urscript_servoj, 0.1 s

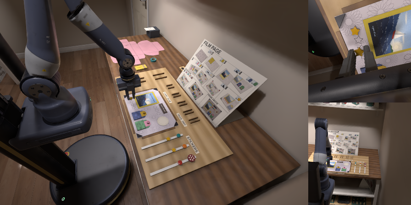R joints -2 31 115 -1 34 92, 388 10 68, 0 -1 -100, 100 1 0, 19. Torso joints 502. Base. Camera 307 -550 594, 25 65 -72, 94 -35 1
servoj([-0.0331, 0.5395, 2.0017, -0.0099, 0.5958, 1.6049])
rq_move(211)
set_torso([0.502])
set_base([0.000, 0.000, 0.0000])

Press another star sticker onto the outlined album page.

servoj([-0.0597, 0.5965, 2.0064, 0.0038, 0.5336, 1.6207])
rq_move(221)
set_base([0.000, 0.000, 0.0001])
